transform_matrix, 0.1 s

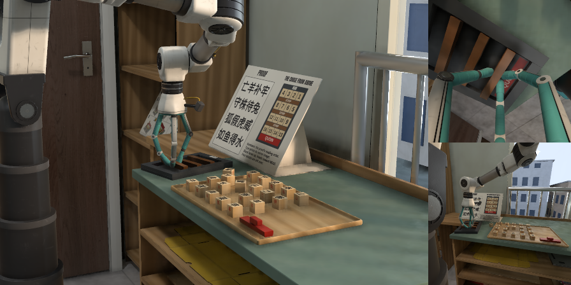R 456 102 808, 2 5 -100, -99 -14 -2, 13, tips 0 -19 200, 6 6 199, -9 7 198. Base. Camera -399 -1488 1267, 52 83 -22, 85 -53 0
matrix: 0.145 -0.989 0.017 0.456 -0.988 -0.144 0.050 0.102 -0.047 -0.024 -0.999 0.808; gripper: 0.013; thumb: 0.000 -0.019 0.200; index: 0.006 0.006 0.199; middle: -0.009 0.007 0.198
base: 0.000 0.000 0.000

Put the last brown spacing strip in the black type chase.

matrix: 0.146 -0.989 0.022 0.455 -0.989 -0.146 -0.005 0.102 0.008 -0.021 -1.000 0.804; gripper: 0.000; thumb: 0.000 -0.013 0.198; index: 0.004 0.001 0.198; middle: -0.009 0.004 0.198
